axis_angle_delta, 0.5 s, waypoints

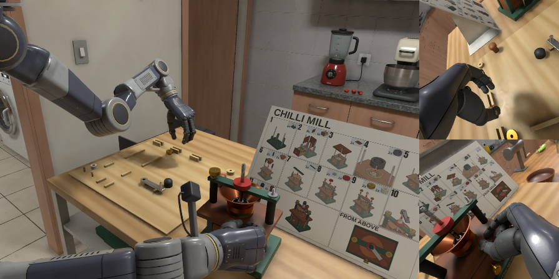R 512 -36 988, 44 80 -41, 88 -48 1, 0, tips 19 34 124, 17 55 124, 6 44 73, -10 40 64, -21 40 58. L 499 453 978, 0 -1 -100, -59 81 -1, 34, tips 15 -23 124, 23 -71 125, 6 -71 125, -10 -40 66, -21 -39 60. Base. Camera 270 -473 1392, 31 86 -40, 94 -33 3

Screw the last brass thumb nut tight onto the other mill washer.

right position: 0.0 0.3 -1.0; rotation: -0.44 0.82 0.36 1.2; gripper: 0.3; thumb: -0.3 -0.1 0.0; index: -0.2 0.5 0.2; middle: 0.0 0.0 0.0; ring: 0.0 0.0 0.0; little: 0.0 0.0 0.0
left position: 0.5 7.7 -2.5; rotation: 0.05 -0.03 -1.00 5.6; gripper: 3.4; thumb: 0.0 0.0 0.0; index: 0.0 0.0 0.0; middle: 0.0 -0.1 0.0; ring: 0.0 0.0 0.0; little: 0.0 0.0 0.0
